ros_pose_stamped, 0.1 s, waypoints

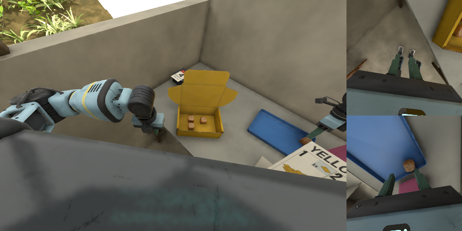R 469 -606 96, -14 -9 -99, 55 -83 0, 52. L 342 139 123, 0 0 -100, 6 -100 0, 24. Base. Camera 131 11 590, 55 9 -83, 16 -99 0
right_pose: {position: {x: 0.4693, y: -0.6063, z: 0.0955}, orientation: {x: 0.954, y: 0.288, z: -0.083, w: 0.022}}
right_gripper: {position: 0.0517}
left_pose: {position: {x: 0.3419, y: 0.1390, z: 0.1228}, orientation: {x: 1.000, y: 0.031, z: 0.001, w: 0.002}}
left_gripper: {position: 0.0242}
base: {forward: 0.0000, left: 0.0000, turn_left: 0.000}

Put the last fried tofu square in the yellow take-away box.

right_pose: {position: {x: 0.4692, y: -0.6297, z: 0.0956}, orientation: {x: 0.953, y: 0.291, z: -0.084, w: 0.026}}
left_pose: {position: {x: 0.3417, y: 0.1392, z: 0.1231}, orientation: {x: 0.999, y: 0.032, z: 0.007, w: 0.001}}
base: {forward: 0.0000, left: -0.0001, turn_left: 0.000}
